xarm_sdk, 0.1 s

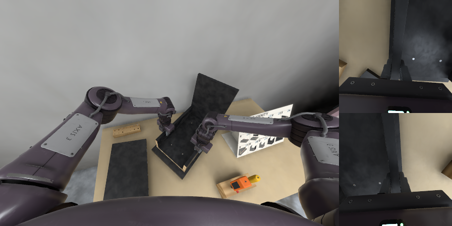R 413 -180 880, 0 0 -100, -67 -74 0, 18. L 533 24 880, -1 0 -100, -67 -74 1, 18. Base. Head 0 50. Camera 137 -1 1571, 64 0 -77, 0 -100 0
right.set_servo_cartesian([412.6, -179.7, 879.6, 179.9, -0.2, -42.2])
right.set_gripper_position(138)
left.set_servo_cartesian([533.1, 23.7, 879.5, 179.7, 0.6, -42.2])
left.set_gripper_position(138)
base.move(0.0, 0.0, 0.0)
head.move(-0.1, 49.9)

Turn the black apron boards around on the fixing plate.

right.set_servo_cartesian([410.7, -182.3, 882.6, 179.9, -0.1, -42.1])
right.set_gripper_position(0)
left.set_servo_cartesian([534.5, 24.4, 881.5, 179.7, 0.0, -42.2])
left.set_gripper_position(0)
